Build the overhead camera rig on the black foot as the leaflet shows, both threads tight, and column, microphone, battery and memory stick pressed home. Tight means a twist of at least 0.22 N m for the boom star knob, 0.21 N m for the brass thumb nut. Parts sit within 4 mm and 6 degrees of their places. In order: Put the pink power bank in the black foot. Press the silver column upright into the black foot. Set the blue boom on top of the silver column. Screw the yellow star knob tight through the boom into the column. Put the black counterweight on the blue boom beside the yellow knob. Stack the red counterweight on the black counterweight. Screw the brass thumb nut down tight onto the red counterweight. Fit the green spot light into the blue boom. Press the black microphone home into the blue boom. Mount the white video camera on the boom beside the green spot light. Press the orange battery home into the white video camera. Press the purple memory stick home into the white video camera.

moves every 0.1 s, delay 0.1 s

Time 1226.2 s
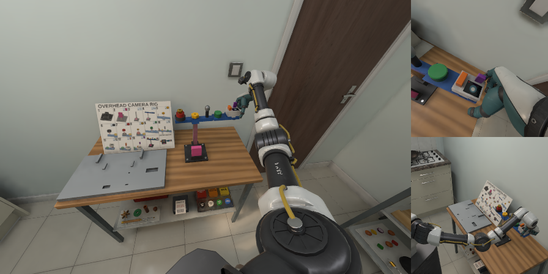C539 R551599424479596480481516597050t515502624i515591625m506544574r490540566l478539559e559578335 E459536

hold
hold
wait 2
R499498497
hold
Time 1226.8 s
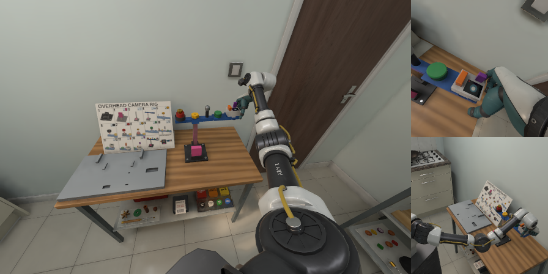C539 R551600424479596480481516597050t515502624i515591625m506544574r490540566l478539559e560578335 E459536

hold
R500498496
R501498494
R501498491
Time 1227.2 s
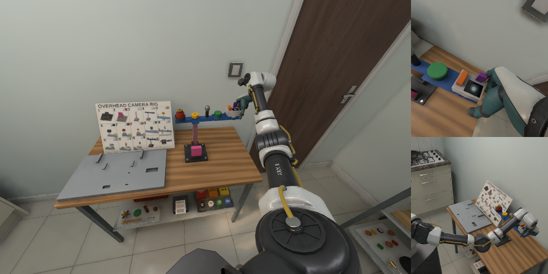C539 R551600424479596480481516597050t515502624i515591625m506544574r490540566l478539559e560579335 E459536

R502498490
R502498489
R502498489
R501498489i500496501
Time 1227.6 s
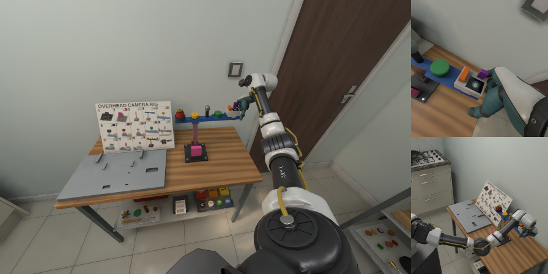C539 R551600421479596480481516597052t515502624i515595625m506544574r490540566l478539559e566580332 E459536

Ri500493501
R501498494i500490501
Ri501488502
Ri501486502
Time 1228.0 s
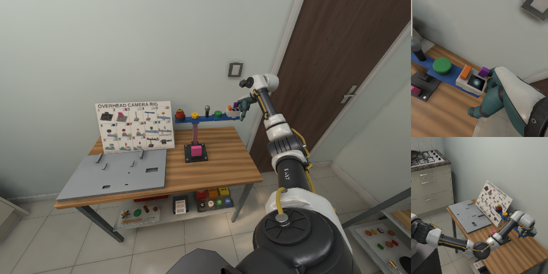C539 R551600419479596481481515597054t515502624i515599624m506544574r490540566l478539559e571580329 E459536

Ri501485502
R501498494i501484502
R501498491i501483501
R501498490i500481501
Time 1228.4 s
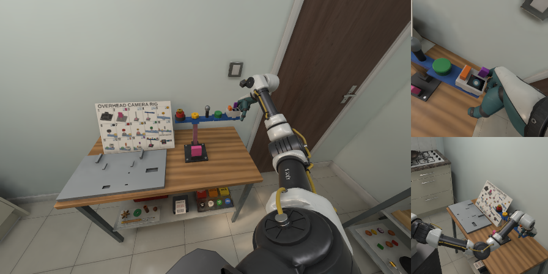C539 R552600418479596481481516597054t515502624i515598624m506544574r490540566l478539559e572580329 E459536

R501498490i501480501
R501498491i501478502
Ri502476502
Ri501474502
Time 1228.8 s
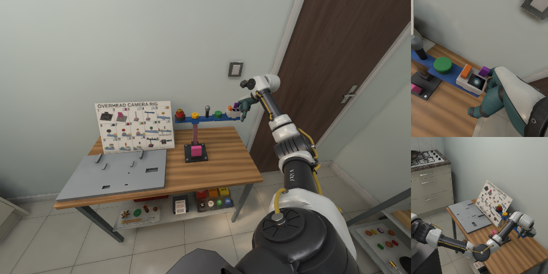C539 R552600416479596481481515597054t515502624i515600624m506544574r490540566l478539559e576579326 E459536

Ri501472502
Ri502471501
R501498492i502470501
R501499490i502469500
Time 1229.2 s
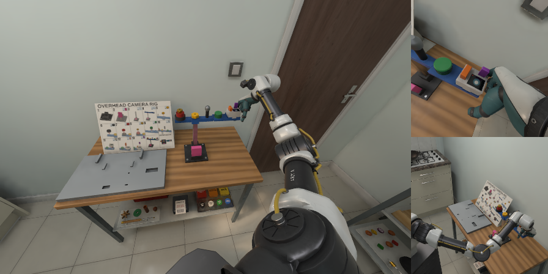C539 R552600416479596481481515597054t515502624i514598624m506544574r490540566l478539559e577579326 E459536

Ri502468500
Ri503468500
R500498493i503467500
Ri503467499
